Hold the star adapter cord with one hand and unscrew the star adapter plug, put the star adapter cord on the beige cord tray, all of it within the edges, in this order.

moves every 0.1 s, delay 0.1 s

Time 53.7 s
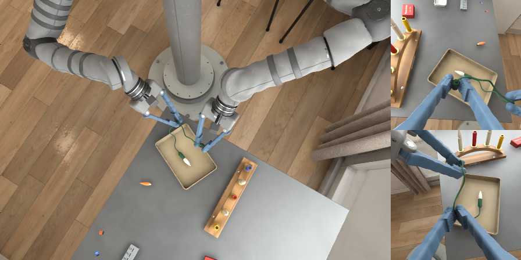C578 R481738301559571461445500416001e372717363 L499736281465578448417500556012e593647338

R489537487506500508500 L488530488508500495500
R492534480505500508500 L493531485508500495500
R495531475505500508500 L498532483507500495500
R497529473505500508500 L500531482507500495500
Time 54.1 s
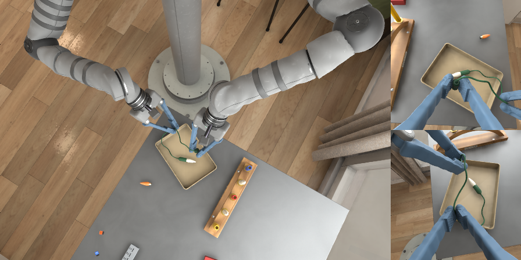C578 R478749296553578466445500416001e374717360 L496746277469584456417500556012e583648332

R499526473505500508500 L503529483507500495500e476507489
R501523473504500507500 L505527483507500495500e477505490
R503521474504500507500 L507525485507500495500
R504519476504500506500 L507522486507500495500
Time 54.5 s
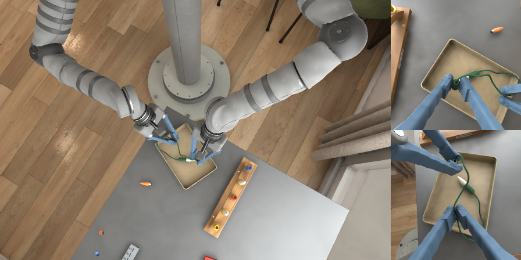C578 R478757287547583470445500416001e380716354 L498755271474589462417500556012e576651329

R505516479503500505500 L508519489507500495500
R504513482503500504500 L507516491506500495500
R503508488 L505510494
R501505494501501502500
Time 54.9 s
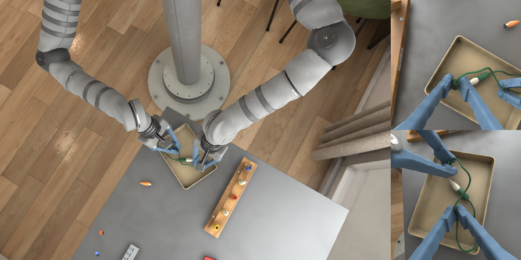C578 R480761281543586473446501416001e386714349 L500760268479592469418500557012e571653327

L501502499
hold
hold
R500500500499500500500
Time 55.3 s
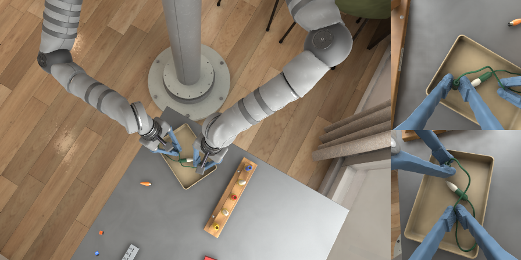C578 R480762281542587473445500417001e386714348 L500761268479593469417500556012e571653327

hold
hold
hold
hold
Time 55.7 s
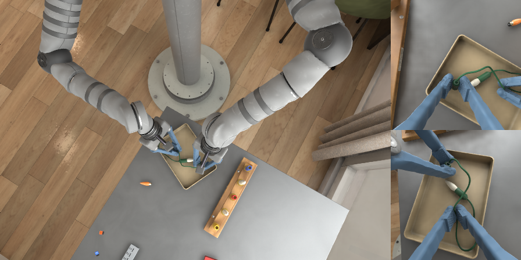C578 R480762281542587472445500416001e386714348 L500761268479593469417500556012e571653327

hold
hold
hold
hold
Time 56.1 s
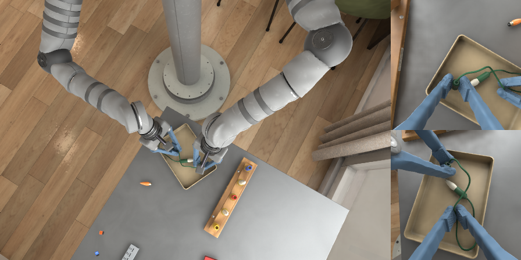C578 R480762281542587472445500416001e386715348 L500761268479593469417500557012e571653327

hold
hold
hold
hold
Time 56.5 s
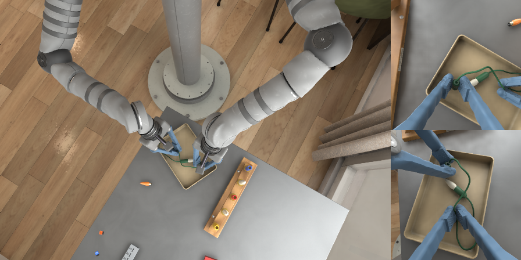C578 R480762281542587472445500416001e386715348 L500761268479593469417500556012e571653327

hold
hold
hold
hold
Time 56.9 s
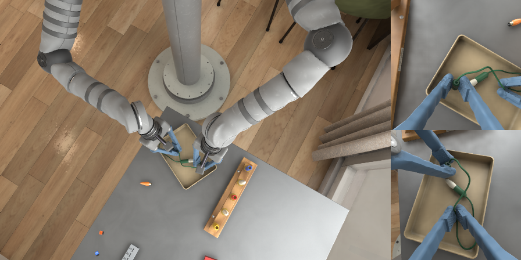C578 R480762281542587472445500416001e386715348 L500761268479593469417500556012e571653327

hold
hold
hold
hold
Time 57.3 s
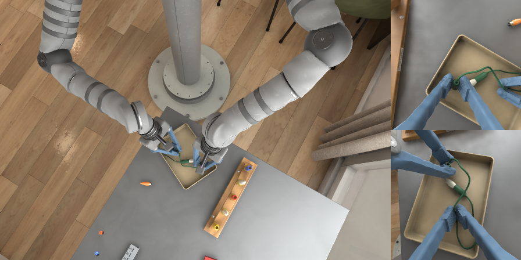C578 R480762281542587472445500416001e386715348 L500761268479593469417500556012e571653327

hold
hold
hold
hold
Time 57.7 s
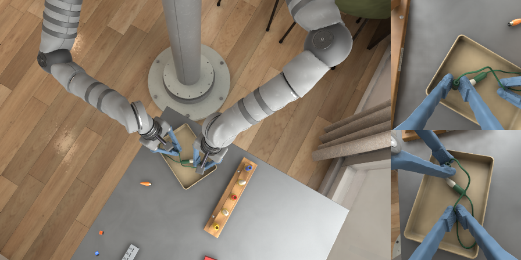C578 R480762281542587472445500416001e386715348 L500761268479593469417500556012e571653327

hold
hold
hold
hold
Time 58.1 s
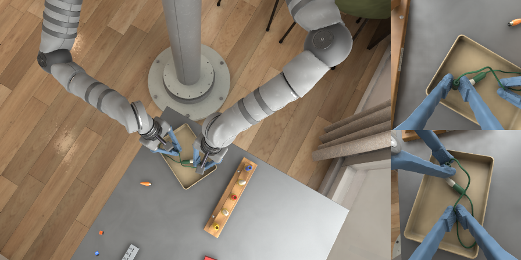C578 R480762281542587472445500416001e386715348 L500761268479593469417500556012e571653327

hold
hold
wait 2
R504500502
R507500504
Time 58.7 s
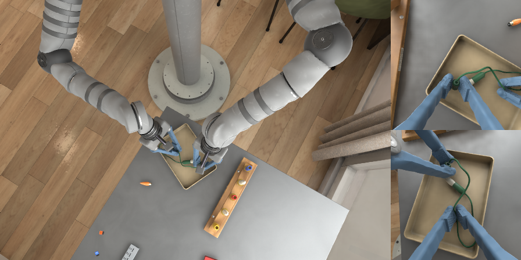C578 R480762281542587472445500417001e386715348 L500761268479593469417500556012e571653327

R511501506
R511501506
hold
hold
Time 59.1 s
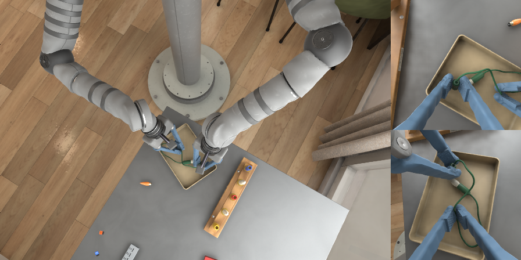C578 R483762282542587472445500417001e388715348 L500761268479593469417500556012e571653327

R502500501
hold
hold
hold
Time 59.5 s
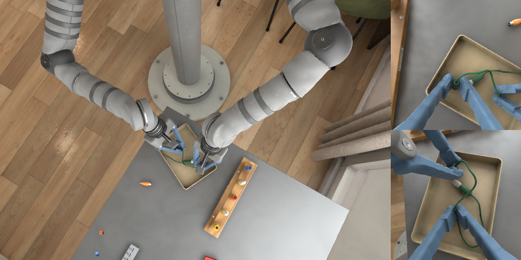C578 R483762283542587472445500416001e388715348 L500761268479593469417500557012e571653327

R500500500500500500529 L500500500500500500518
hold
hold
hold
hold
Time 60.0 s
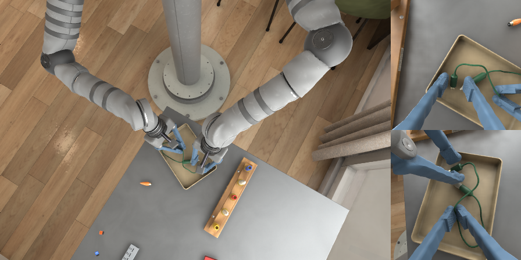C578 R483762283542587472445500416017e388715348 L500761268479593469417500556030e571653327

hold
R499499501 L501499501
R494493504 L504493505
R489487508 L508486511
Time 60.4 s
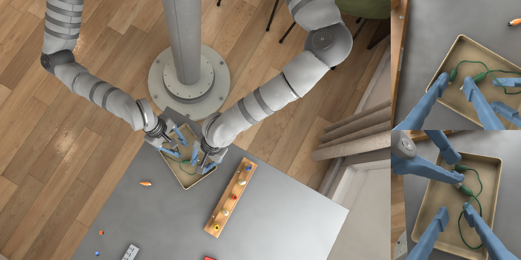C578 R483761283542587472445500416030e388715348 L500760268479593469417500557030e571653327

R484481510 L510481515500500501500
R482478512500500499500 L512479518499500501500
R480475513499500497500 L513476520496500503500e534488515
R478472514497500494500 L515472522493500505500e544493520
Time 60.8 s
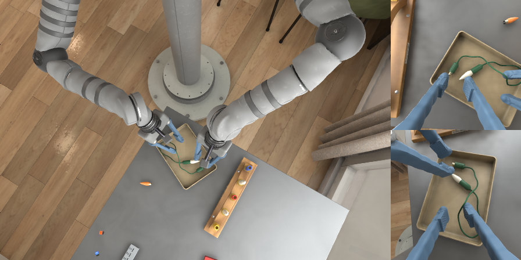C578 R478755286543586472445500417030e381713350 L504754273478592468418500557030e578648330

R475468516495500492500 L517467525488500508500
R473464519493500489500 L518464527484500511500
R471462519492500488500 L519462528482500513500
R472463519492499488500 L518461528482500514500
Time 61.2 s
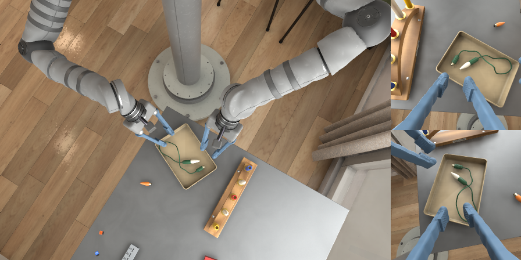C578 R470744292551579466445500417030e369711359 L509743281470584454417501556030e596648340

R475466517493499489500e464494540 L516465525483500512500
R479472514494499490500 L513470521486500510500e547525543
R486481510 L509480514490500507500
R492490505498500496500 L505489507
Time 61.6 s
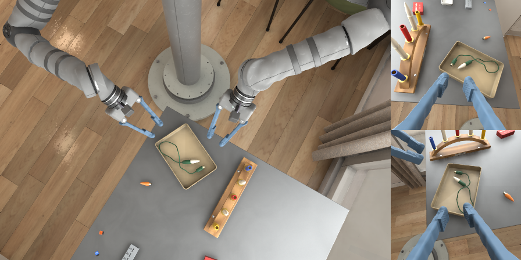C578 R463735297559571461445500416030e359709370 L514733288461571442417500556030e612654353

hold
hold
hold
hold
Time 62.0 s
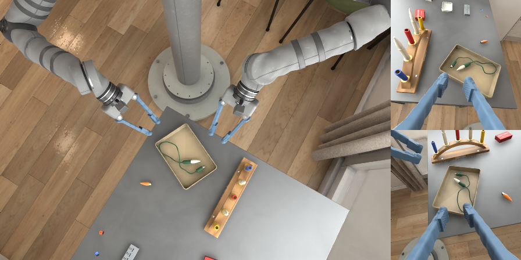C578 R462734297560570461445500416030e358709371 L514732289460569441417500556030e613656355

hold
hold
L501501500
hold
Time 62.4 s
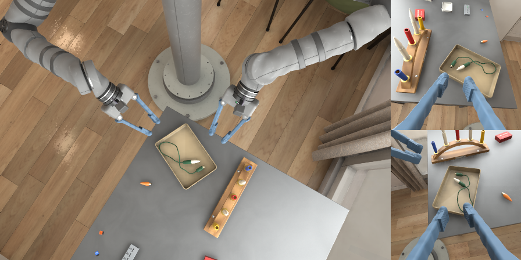C578 R462734297560570461445500416030e358709371 L514732289460569441417500556030e613656355

hold
L500501500
hold
hold
hold
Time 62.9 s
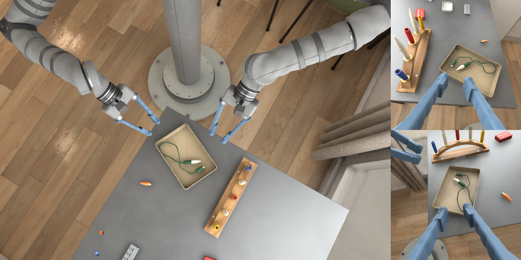C578 R462734297560570461445500416030e358709371 L514733289460570441417500556030e614656355

hold
hold
hold
hold
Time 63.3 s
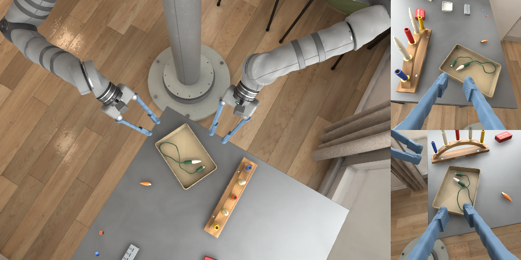C578 R462734297560570461445500416030e358709371 L514733289460570441417500556030e613656355

hold
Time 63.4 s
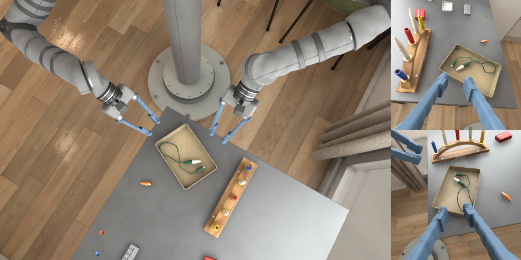C578 R462734297560570461445500416030e358709371 L514733289460570441417500556030e613656355

hold
hold
hold
hold
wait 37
done
